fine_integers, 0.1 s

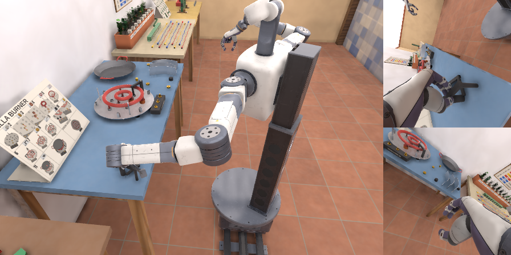R 420 -410 219, 0 0 -100, 94 34 0, 34, tips 15 22 124, 24 71 125, 6 71 125, -10 40 66, -22 40 60. L 342 606 71, 46 9 -88, -19 98 0, 7, tips 15 -34 124, 25 -55 125, 6 -56 125, -10 -40 61, -21 -40 55. Base. Camera -276 1015 819, 45 -64 -63, -82 -57 -1
42010,-40994,21922,17975,25753,40,3447,1503,2178,12403,2380,7118,12533,605,7132,12541,-968,4036,6562,-2156,3952,5967,34214,60602,7125,-2482,26434,638,657,1472,-3407,12401,2456,-5513,12549,567,-5614,12480,-971,-4022,6150,-2065,-3983,5546,0,0,0

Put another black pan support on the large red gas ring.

42009,-40999,21916,17976,25756,35,3437,1494,2200,12448,2358,7177,12548,607,7212,12537,-969,4036,6566,-2163,3960,5948,34217,60586,7150,-2470,26430,650,0,1717,-5711,11517,2154,-4385,12068,571,-4608,11975,-971,-4022,5850,-2065,-3983,5346,-4,1,2
